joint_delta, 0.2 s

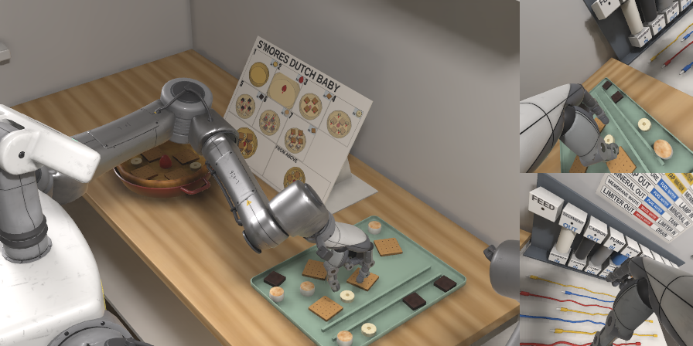R joints 64 71 -38 81 -115 80 -145, 714 -410 238, 0 0 -100, 97 -26 0, 104, tips 9 -10 133, 25 112 135, 7 113 135, -11 113 131. L joints 82 40 -86 118 46 -82 100, 623 8 97, -1 0 -100, -100 2 1, 22, tips 14 -24 134, 16 -77 136, 7 -47 80, -10 -43 71. Torso joints 687. Base. Camera -81 -942 1163, 39 72 -57, 87 -48 -1

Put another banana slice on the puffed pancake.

R504500500498501504498500 L505436489438490514498499t500499500i500500500m500500500r500500500 T496 B500500500
